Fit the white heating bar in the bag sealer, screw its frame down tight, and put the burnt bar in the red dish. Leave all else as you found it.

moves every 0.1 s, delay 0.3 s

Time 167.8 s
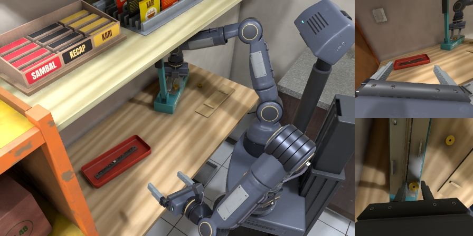C545 R499728537500600500600500497036e573646525 L490710394438513578578527557110e568638367

R501500500500445500500
R501500500500446500500
R501499500500446500500
R501499500500445500500
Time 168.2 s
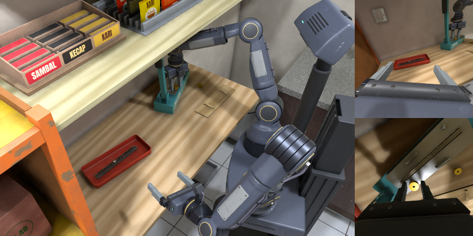C545 R499728537500600500574500568036e574648528 L490710394438513578578527557110e568638367

R501499500500445500500
R501499500500445500500
R501499500500445500500
R501499500500444500500
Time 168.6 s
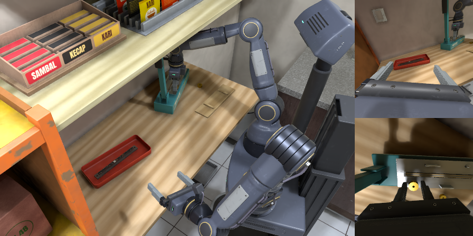C545 R499728537500600500505500600036e574649531 L490710394438513578578527557110e568638367

R501500500500445500500
R501500499500445500500e501506510
R501500499500446500500
R501499500500445500500
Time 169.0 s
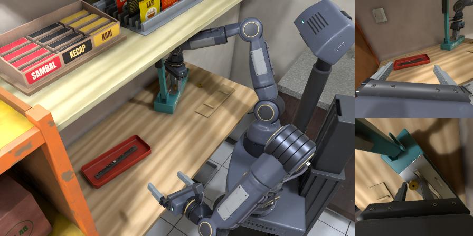C545 R499728537500600500432500573036e575651534 L490710394438513578578527557110e568638367

R501499500500445500500
R501499500500445500484
R501500500500445500500
R501500500500448500500
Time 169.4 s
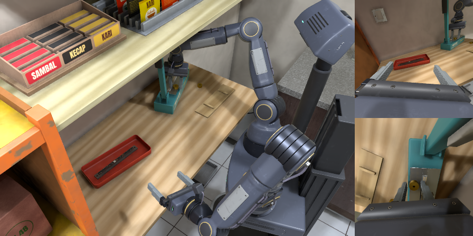C545 R499728537500600500400500504036e575653537 L490710394438513578578528557110e568638367

R501499500500466500500
hold
hold
R501499500500500500493
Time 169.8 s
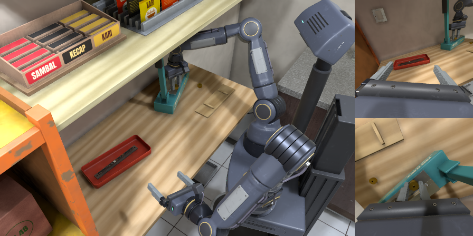C545 R499728537500600500424500435025e576655540 L490710394438513578578527557110e568638367

hold
R501499500500500500504
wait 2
R501499500500512500500
R501499500500525500500
R501499500500540500500e500498497
R501499500500550500500
